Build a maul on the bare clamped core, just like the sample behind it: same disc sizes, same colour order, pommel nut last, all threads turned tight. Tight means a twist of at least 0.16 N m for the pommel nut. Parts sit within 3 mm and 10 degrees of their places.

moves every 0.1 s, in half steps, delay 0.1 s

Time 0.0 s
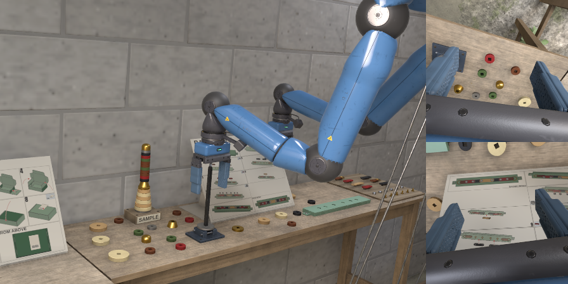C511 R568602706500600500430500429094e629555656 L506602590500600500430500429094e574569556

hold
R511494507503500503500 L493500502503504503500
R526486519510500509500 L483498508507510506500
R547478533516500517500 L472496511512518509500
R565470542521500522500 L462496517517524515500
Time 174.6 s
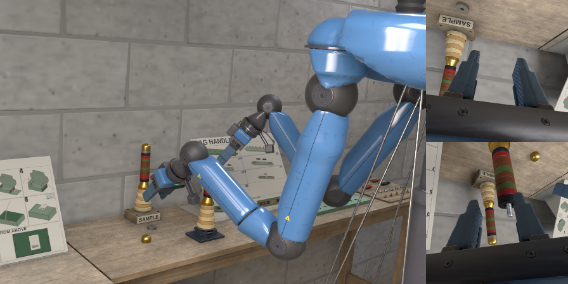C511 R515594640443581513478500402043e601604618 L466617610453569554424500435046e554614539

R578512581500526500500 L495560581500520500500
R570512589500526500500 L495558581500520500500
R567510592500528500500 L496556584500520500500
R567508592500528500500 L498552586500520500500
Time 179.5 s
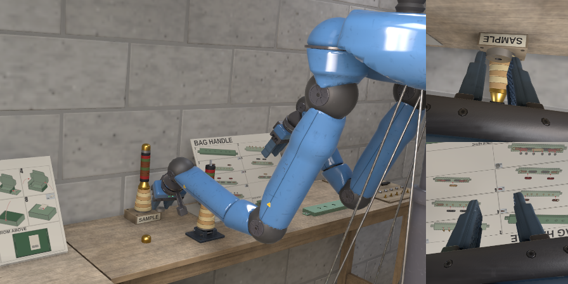C511 R558597693458581541430500429043e620609631 L470632642471570566408499460030e544610552

L549410472501508498500
L551410472501508498500
L551410472500508500500
L553410473500508500500
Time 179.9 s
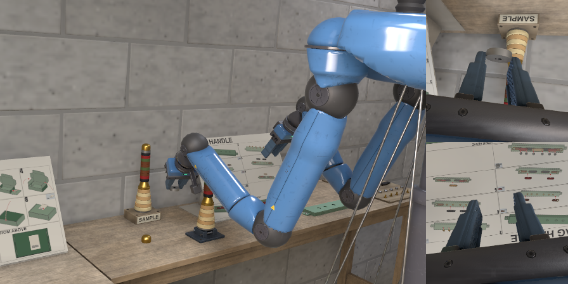C511 R558597693458581541430500429043e620609631 L480612636475570567406500465030e547611550

L556412477500508500500
L565418490500508500500
L571428506500508500500
L568446524
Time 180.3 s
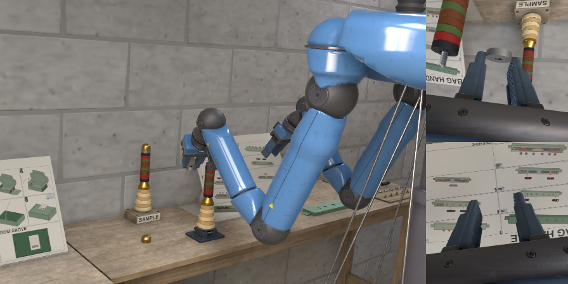C511 R558597693458581541430500429043e620609631 L493593631478569569404499470030e545610552

L557468534501504498500
L539490533
L521506524
L509506513
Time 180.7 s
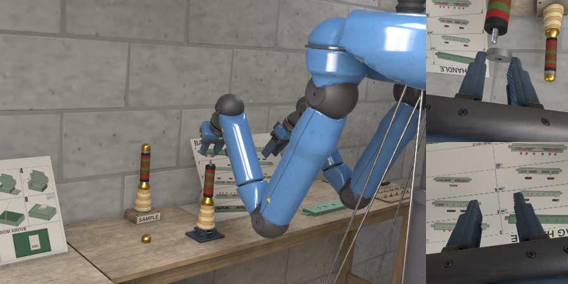C511 R558597693458581541430500429043e620609631 L505586637481570569404500473030e546609558

L501502504
L500500500
hold
hold
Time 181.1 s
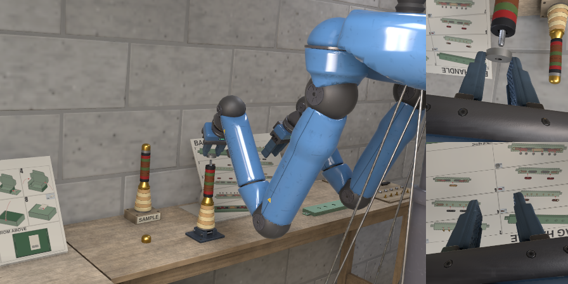C511 R558597693458581541430500429043e620609631 L506587639481569569404500473030e547609558

L500504500
L498508499
L499508498
L501506498
L500506500
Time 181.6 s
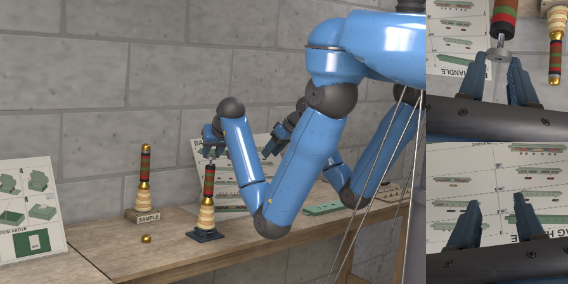C511 R558597693458581541430500429043e620609631 L506588639481570569404500473030e548609557

L500506500
L500506500
L500506500
L500504500
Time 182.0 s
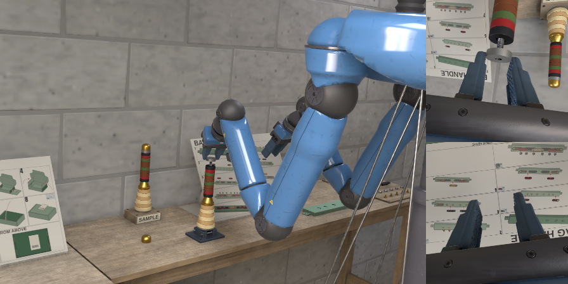C511 R558597693458581541430500429043e620609631 L506590639481569569404500473030e548610556

L501504498
hold
hold
L502506501
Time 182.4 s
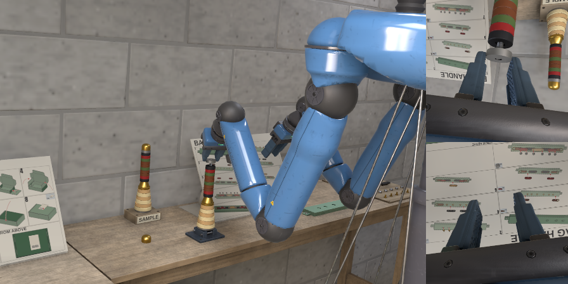C511 R558597693458581541430500429043e620609631 L506591639481569569404500473030e549610556

L502514501
L500514500
L500508500500500500513
L500504500
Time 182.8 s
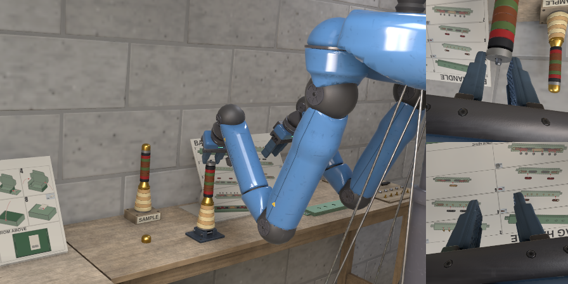C511 R558597693458581541430500429043e620609631 L506593639481570569404500473030e550611554

hold
hold
hold
hold
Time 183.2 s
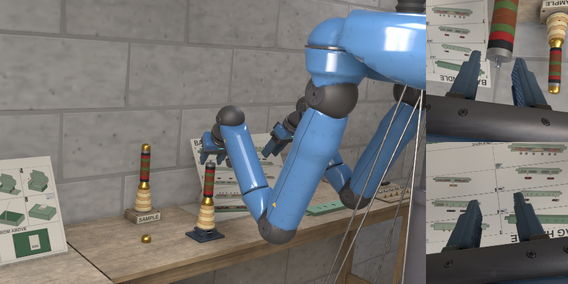C511 R558597693458581541430500429043e620609631 L506594639481569569404500473043e550611554

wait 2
L502494476498500499500
L501492449494500498500
L488514429486498496500
L469542421479496494500
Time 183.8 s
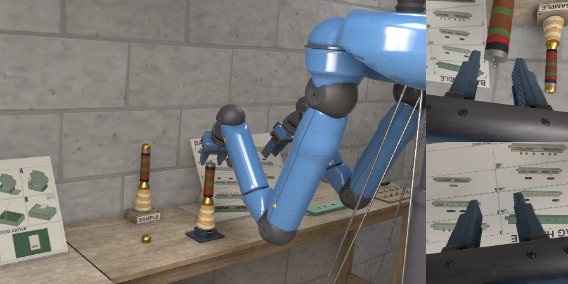C511 R558597693458581541430499429043e620609631 L506593633481571568404500473043e550611552

L447564441473496493500
R500500500 L433578466469494492500
L425582486467490491500
L424580498468490489500
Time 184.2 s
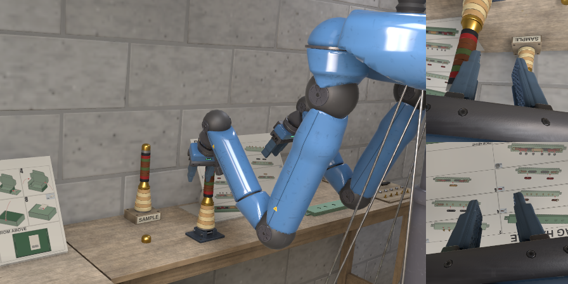C511 R558597692458581541430500429043e620609631 L496606620483583553405500470043e548611549

L423576500468490489500
L425574501466492489500
L428570499466492489500
L428566498466492489500
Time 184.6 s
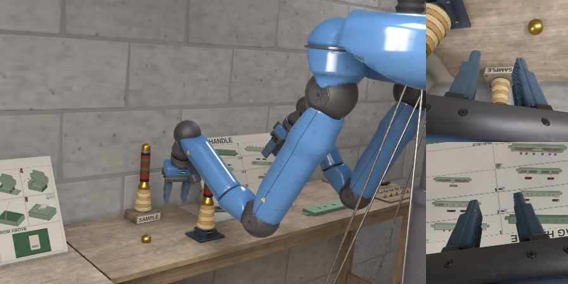C511 R558597693458581541430500429043e620609631 L479623620489595529407500464043e538606557

L432568490466492487500
L442568485470492488500
L462560488479494492500
L481546493490496497500
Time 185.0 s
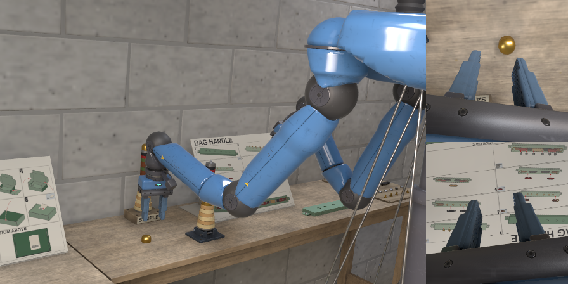C511 R558597693458581541430500429043e620609631 L465639618498600505409500458043e526597565

L492524498
L498506499499500502500
hold
hold
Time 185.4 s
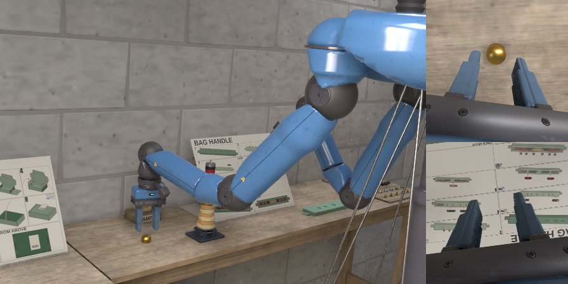C511 R558597693458581541430500429043e620609631 L462645617500600500410500457043e524596566

L499518502
L499536502
L501538502
L501530502
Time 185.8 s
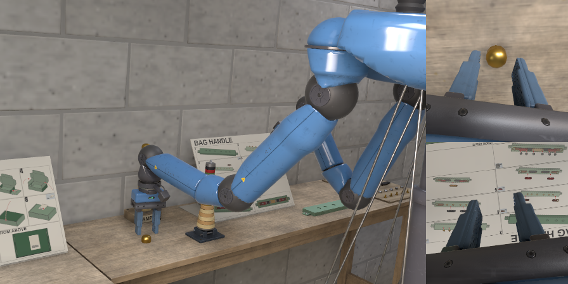C511 R558597693458581541430500429043e620609631 L462649617500600500410499457043e524596566

L500520500
L500512500
hold
hold
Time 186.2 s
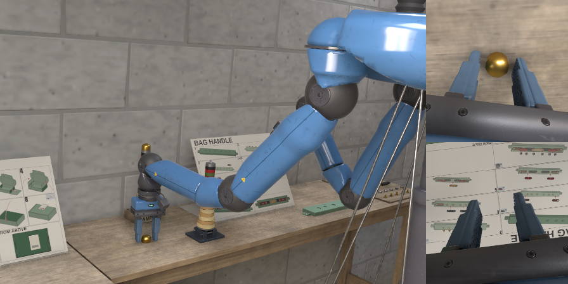C511 R558597693458581541430500429043e620609631 L462654617499600500410499457043e524596566

L500500500500498500481
hold
hold
hold
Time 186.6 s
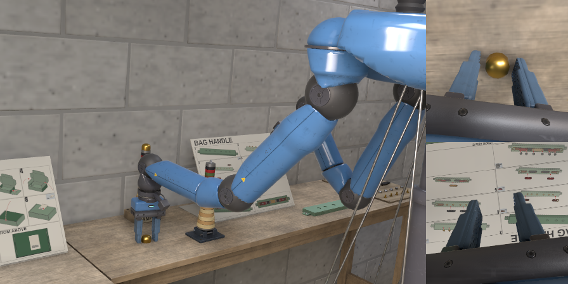C511 R558597693458581541430500429043e620609631 L462654617500600500410499456043e524596567

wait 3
L500498500500500500495
hold
hold
R500498500 L500496500
R500490500e501490498 L500490500e500490500
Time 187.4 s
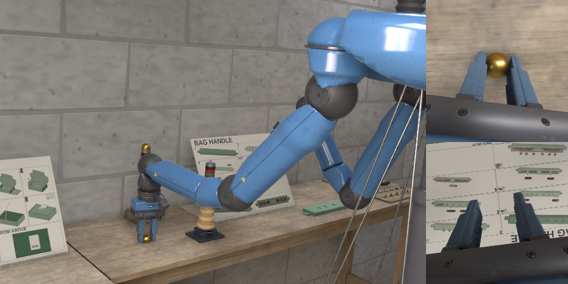C511 R558597693458581541430500429043e620609631 L462654617500600500410499456028e524596567

R502480499e501480498 L500478500e500478500
R502468499e501470498 L501468498e500468500
R502460499e500462500 L502460499e500462500
R500452500e497456503 L502452499e500458500
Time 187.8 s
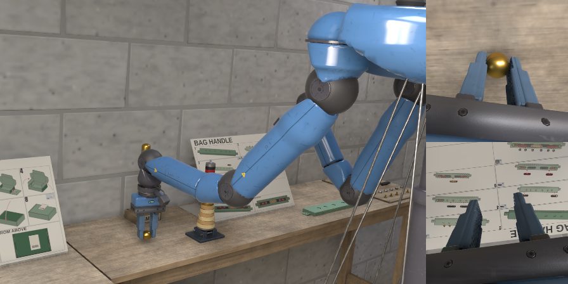C511 R558593693458581541430500429043e620605631 L462650617500600500410499456028e524592567

R500446500e494454507 L500444500e500458500
R500452500e495456503 L500450500e498458501
R500458500e500460500 L500458500e498458501
R500460500e501460498 L500460500e500458500
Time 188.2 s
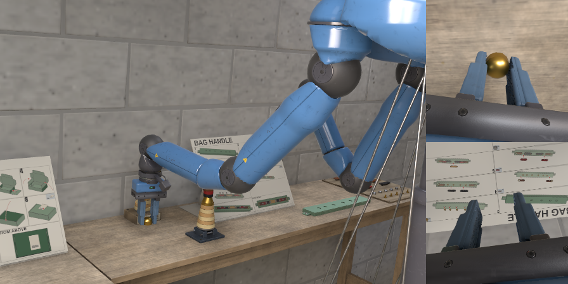C511 R558582693458581541430500429043e619595632 L462639617499600500410499456028e524582567

R500458500e500458500 L500458500e500458500
R500456500e500458500 L500456500e500458500
R501460498e501460498 L501458498e500458500
R501458498e501460498 L500458500e500458500
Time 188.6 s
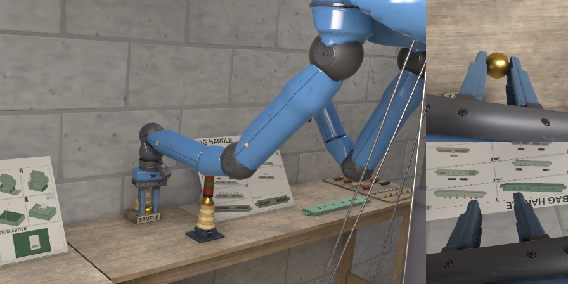C511 R558573693458581541430500429043e619586632 L462630617500600500410499456028e524573567

R502456501e500458500 L502458501e500458500
R502456501e500458500 L502456501e500458500
R500458500e500458500 L501456498e500458500
R500458500e501460498 L501458498e498458499
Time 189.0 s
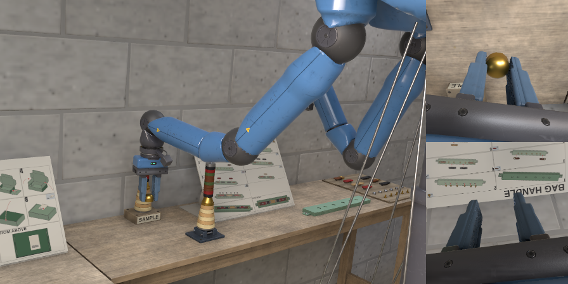C511 R558563693458581541430500429043e619577632 L462621617500600500410499456028e524564567

R500460500e501460498 L500458500e500458500
R501460498e501460498 L500458500e500458500
R501458498e500460500 L500458500e500458500
R500458500e500460500 L500458500e500458500
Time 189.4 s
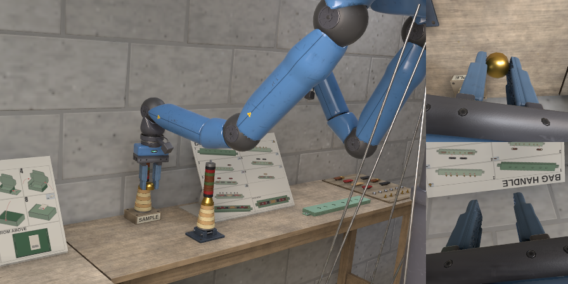C511 R558554693458581541430500429043e619568632 L462612617500600500410499456028e524555567

R502458501e500460500 L500458500e500458500
R502460501e501460498 L500458500e500458500
R500466500e503462495 L502466499e500458500
R500476500e506468491 L502476499e500464500
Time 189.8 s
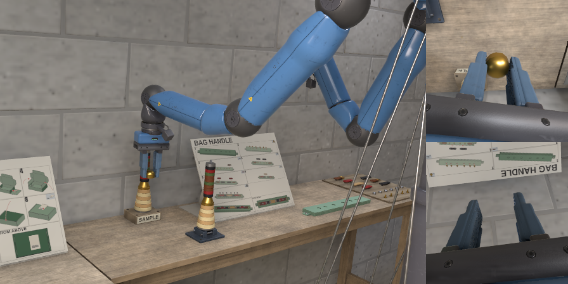C511 R558545693458581541430500429043e619559632 L462603617500600500410499456028e524545567

R501486498e503482495 L500486500e500480500
L500494500
hold
hold
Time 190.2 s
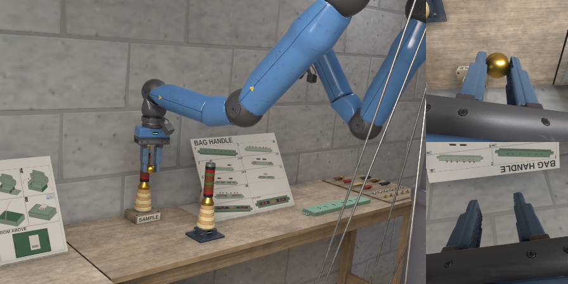C511 R558542692458581541430500429043e620554631 L462599617499600500410499456028e524541567

hold
hold
L521490508500498500500
L545482518500494500500
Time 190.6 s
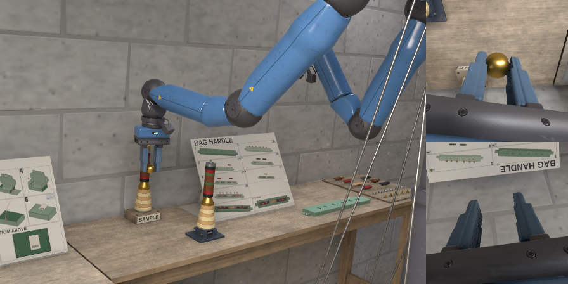C511 R558542693458581541430500429043e620554631 L462599617500600500410499456028e524541567

L567474530500492500500
L579470537500492500500
L587470540500490500500
L587470540501490498500
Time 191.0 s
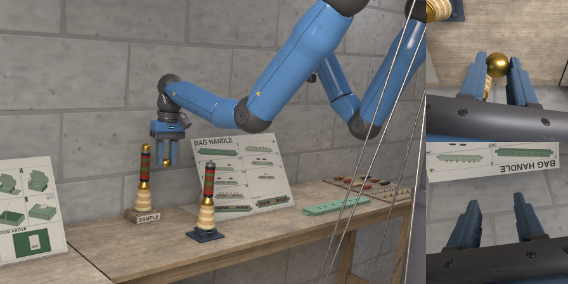C511 R558542692458581541430500429043e620554631 L475595624499600500412499452028e531545567

L587474538501490498500
L588480536501490498500
L580488527500492500500
L569494520500494500500
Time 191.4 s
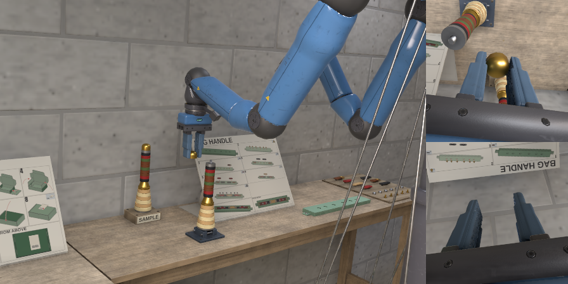C511 R558542693458581541430500429043e620554631 L494589632499600500417500445028e540547569

L552500514
L532502511501498498500
L515504506
hold
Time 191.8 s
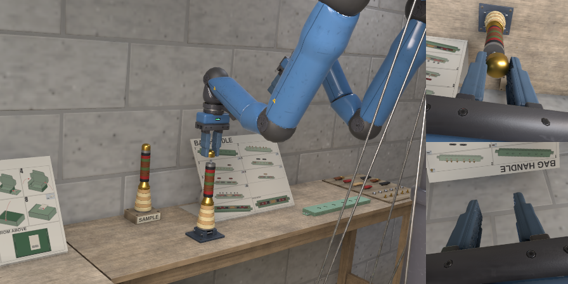C511 R558542693458581541430500429043e620554631 L506589636500600500418500442028e545549569

R500500500
hold
hold
L500502500
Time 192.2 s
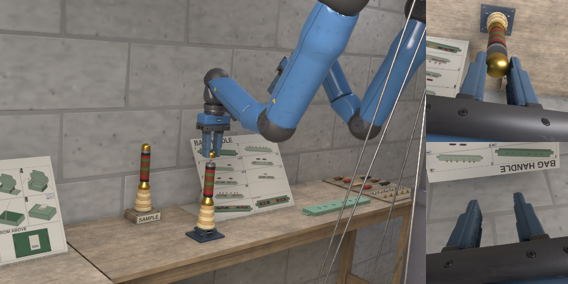C511 R558542693458581541430500429043e620554631 L506589636500600500419500442028e546549569

L500506500
L501508498
L501506498
L500504500
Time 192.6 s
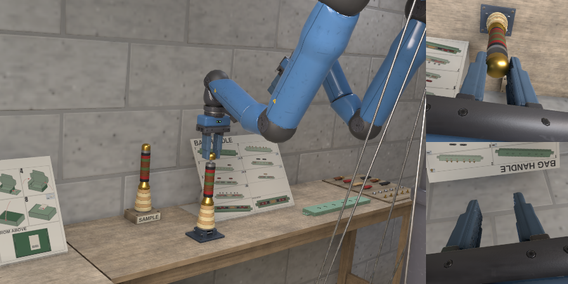C511 R558542693458581541430500429043e620554631 L506591636500600500419500442028e546549569

L500504500
L502504501
L502506501
L500506500
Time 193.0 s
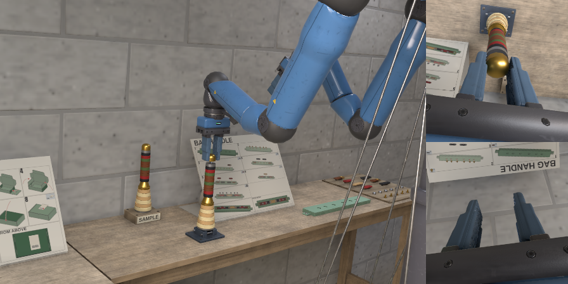C511 R558542693458581541430500429043e620554631 L506593636500600500419500442028e546549568

L500504500
L500502500
hold
L498500499
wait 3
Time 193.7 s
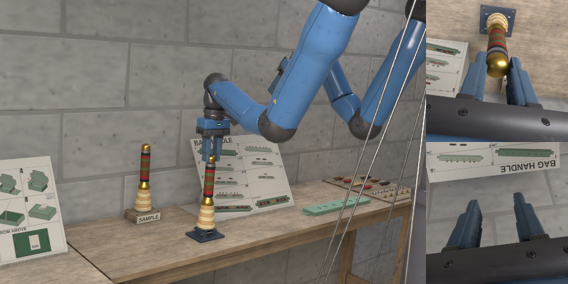C511 R558542693458581541430499429043e620554631 L506593636500600500419500442028e546549568

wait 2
L499500498500542500500
L499500498500582500500
L499500498500598500500
L499500498500600500500
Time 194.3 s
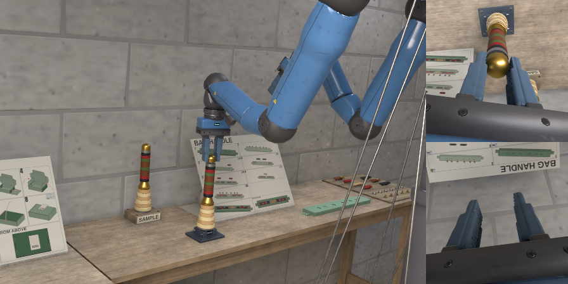C511 R558542693458581541430499429043e620554631 L506593636500600500405500469028e546549568

L499500498500600500500
L499500498500598500500
L499500498500598500500
L499500498500600500500
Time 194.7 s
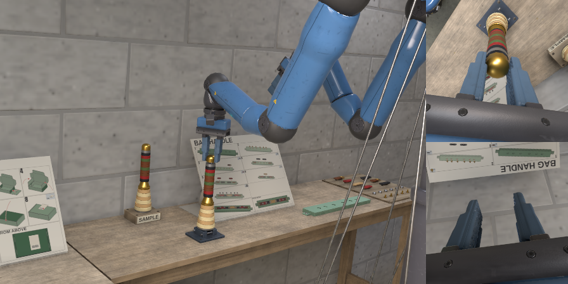C511 R558542693458581541430499429043e620554631 L507593636500600500413500549028e546549568

L499500498500600500500
L499500498499600502500
L497500497499600502500
L497500497498598499500
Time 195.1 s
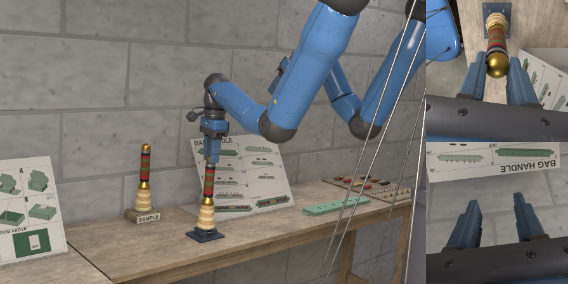C511 R558542693458581541430499429043e620554631 L507593636500600500461500592028e546550568

L497500497500598500500
L497500497500600500500
L499500498500600500500
L498500499499592502500
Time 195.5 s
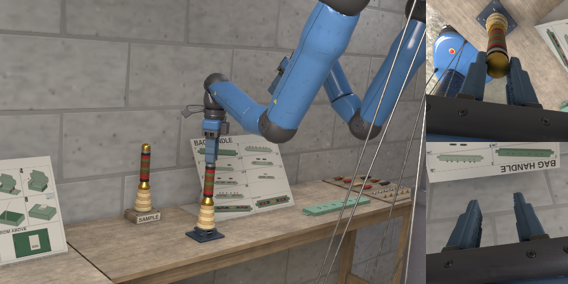C511 R558542693458581541430499429043e620554631 L507593636500600500534500594028e546549568

L498500499499558502500
L498500499500520500500
L498500499500504500500
hold
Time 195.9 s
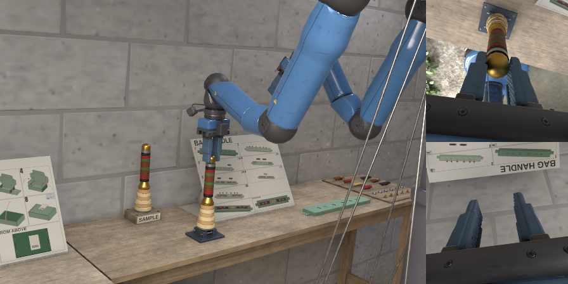C511 R558542693458581541430500429043e620554631 L507593636500600500571500571028e546549568

hold
L498500499500500500510
hold
L496498499
hold
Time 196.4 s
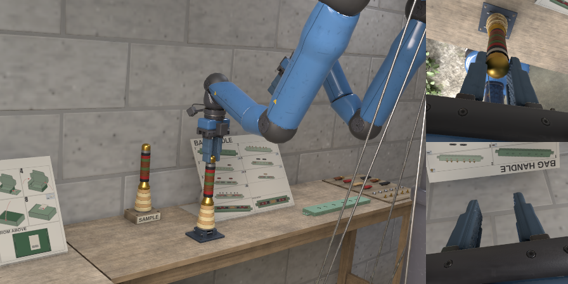C511 R558542693458581541430500429043e620554631 L506593636500600500571500570035e546549568

L500498500500492500500
L502500501500454500500
L502500501500414500500
L500498500500396500500
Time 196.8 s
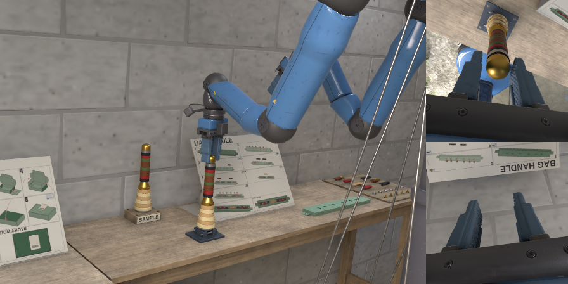C511 R558542693458581541430500429043e620554631 L506593636500600500553500585038e546549568

L500498500500392500500
L500500500500390500500
L501500498500392500500
L501500498500392500500
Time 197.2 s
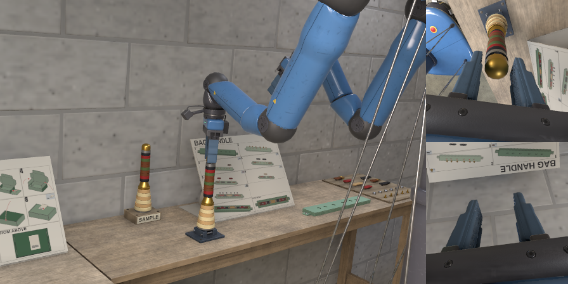C511 R558542693458581541430500429043e620554631 L506593636500600500474500596038e546549568

L500500500500392500500
L500500500500390500500
L500498500500392500500
L500498500500392500500
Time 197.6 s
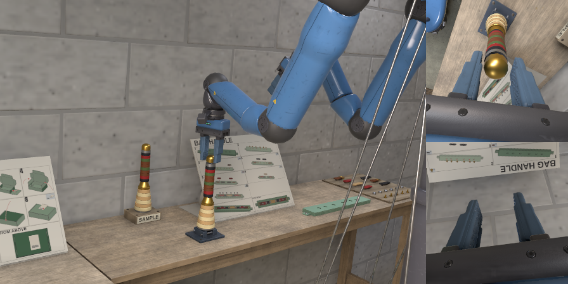C511 R558542693458581541430500429043e620554631 L506593636500600500411500546038e546549568

L500500500500392500500
L500500500500392500500
L502500499500392500500
L502498499500392500500
